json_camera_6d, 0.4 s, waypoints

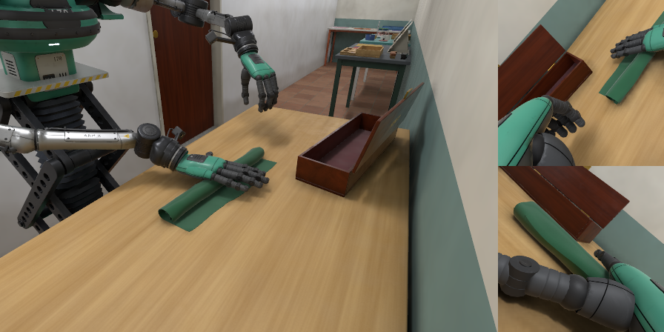R -49 72 690, 42 84 34, 89 -29 -36, 96, tips 121 0 38, 27 145 95, 4 154 102, -18 145 98, -40 123 86. L 15 -179 839, -3 88 47, -60 -39 70, 60, tips 15 -9 124, 21 -84 126, 4 -84 125, -13 -85 122, -27 -87 109. Base. Camera 1134, 2 -88 -48
{"right": {"position": [-0.049, 0.072, 0.690], "rotation": [0.206, -0.454, 0.867, 0.886, -0.290, -0.362], "gripper": 0.096, "thumb": [0.121, 0.000, 0.038], "index": [0.027, 0.145, 0.095], "middle": [0.004, 0.154, 0.102], "ring": [-0.018, 0.145, 0.098], "little": [-0.040, 0.123, 0.086]}, "left": {"position": [0.015, -0.179, 0.839], "rotation": [-0.800, 0.260, -0.541, -0.600, -0.394, 0.697], "gripper": 0.060, "thumb": [0.015, -0.009, 0.124], "index": [0.021, -0.084, 0.126], "middle": [0.004, -0.084, 0.125], "ring": [-0.013, -0.085, 0.122], "little": [-0.027, -0.087, 0.109]}, "base": [0.000, 0.000, 0.000]}

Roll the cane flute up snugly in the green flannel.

{"right": {"position": [-0.036, 0.054, 0.671], "rotation": [0.206, -0.455, 0.866, 0.885, -0.291, -0.364], "gripper": 0.096, "thumb": [0.121, -0.002, 0.037], "index": [0.027, 0.144, 0.097], "middle": [0.004, 0.153, 0.102], "ring": [-0.018, 0.145, 0.097], "little": [-0.040, 0.124, 0.083]}, "left": {"position": [0.015, -0.178, 0.839], "rotation": [-0.800, 0.259, -0.541, -0.599, -0.394, 0.697], "gripper": 0.060, "thumb": [0.015, -0.009, 0.124], "index": [0.021, -0.085, 0.126], "middle": [0.004, -0.084, 0.125], "ring": [-0.013, -0.085, 0.122], "little": [-0.027, -0.087, 0.109]}, "base": [0.000, 0.000, 0.000]}
